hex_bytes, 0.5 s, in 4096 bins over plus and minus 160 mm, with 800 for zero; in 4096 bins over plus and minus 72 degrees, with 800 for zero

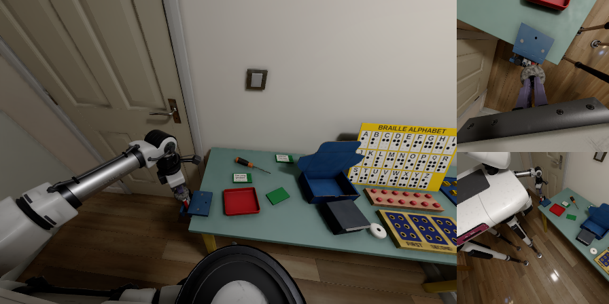R -183 497 311, 0 100 0, 51 0 -86, 8. Base. Camera 655, 0 70 71, 100 0 0

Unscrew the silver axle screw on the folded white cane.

7FC8027ED8007FEAD0CB7800800800
